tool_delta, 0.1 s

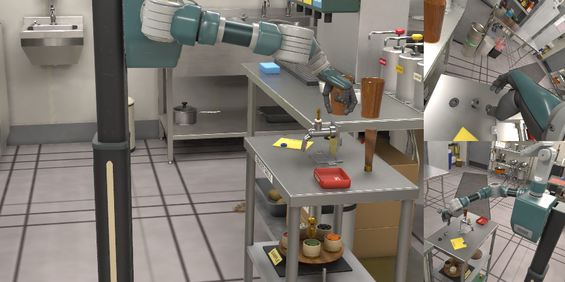R 398 535 2067, 1 100 -1, 98 -1 -21, 35, tips 15 22 124, 24 72 125, 6 72 125, -10 41 63, -22 40 56. Base. Camera 652, 0 30 96, 100 -1 0

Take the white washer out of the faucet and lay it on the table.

R479494456499500482500t500500500i500500500m500500500r500500502l500499501 B500500500
